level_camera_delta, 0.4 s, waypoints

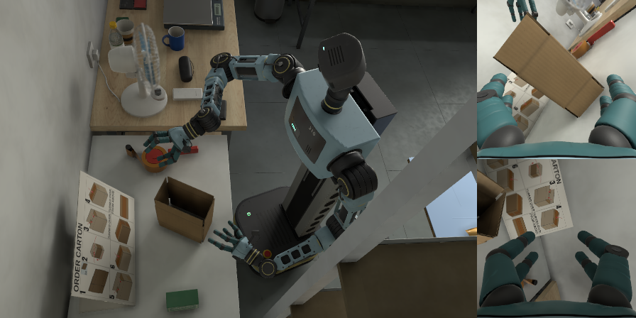R -168 1165 705, -80 42 -42, -53 -83 18, 62, tips 18 -39 131, 19 39 131, -19 39 131, -19 -39 131. L 74 1370 514, -80 -4 60, 38 75 54, 112, tips 19 78 123, 19 -77 124, -19 -78 124, -19 78 124. Base. Camera 1489, 9 85 51, 99 -10 0

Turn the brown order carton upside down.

R500494482492513463501t500500500i500500500m500500500r500500500 L500502504532496477500t500499500i500500500m500500500r500500500 B500500500
